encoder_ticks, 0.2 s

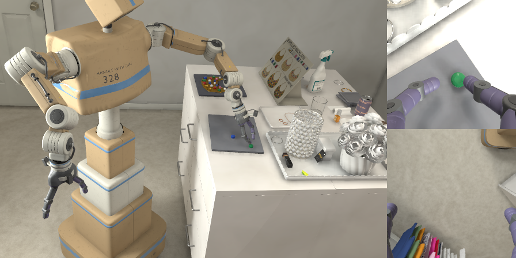R joints -47 138 11 80 -49 38 30, 406 -526 176, 0 0 -100, 0 100 0, 126, tips 0 -74 146, 0 74 147. L joints 80 41 -100 73 -45 -24 -144, 580 376 51, 53 9 -84, 17 -98 0, 28, tips 0 22 146, 0 -22 146. Torso joints 622. Base. Camera 1188 -994 1071, -47 68 -56, 78 62 9
1518,3614,2176,2954,1496,2476,2385,126,0,-74,146,0,74,147,2953,2520,915,2880,1531,1779,405,28,0,22,146,0,-22,146,622,0,0,2048

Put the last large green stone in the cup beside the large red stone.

1519,3613,2176,2955,1495,2476,2385,126,0,-74,146,0,74,147,2949,2495,912,2851,1541,1782,394,28,0,22,146,0,-22,147,622,0,0,2048
